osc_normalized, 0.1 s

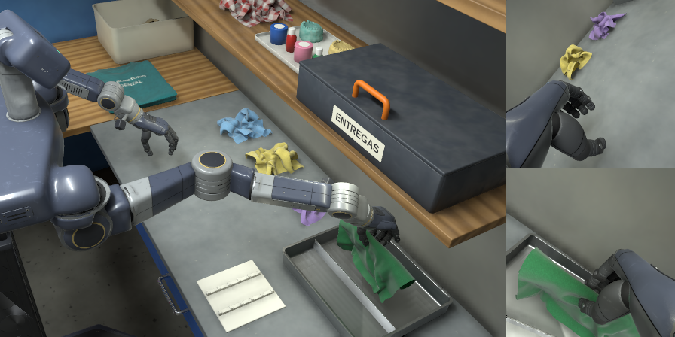R 751 -340 155, 11 0 -99, 99 4 11, 3, tips 16 28 124, 21 47 124, 4 47 125, -12 54 121, -28 90 109. L 402 298 103, 8 -3 -100, -93 35 -9, 48, tips 15 -15 124, 21 -78 125, 4 -79 125, -13 -79 121, -28 -80 109. Base. Camera 13 -1054 1126, 37 69 -62, 89 -45 4

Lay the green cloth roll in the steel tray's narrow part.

[0.026, -0.002, -0.043, 0.001, -0.011, 0.008, 1.00, 0.000, 0.000, 0.000, 0.000, 0.000, 0.000, 0.000, 0.000, 0.000, 0.000, 0.000, 0.000, 0.000, 0.000, 0.000, 0.000, 0.000, 0.000, 0.000, 0.000, 0.000, 0.00, 0.000, 0.000, 0.000, 0.000, 0.000, 0.000, 0.000, 0.000, 0.000, 0.000, 0.000, 0.000, 0.000, 0.000, 0.000, 0.000, 0.000, 0.000]
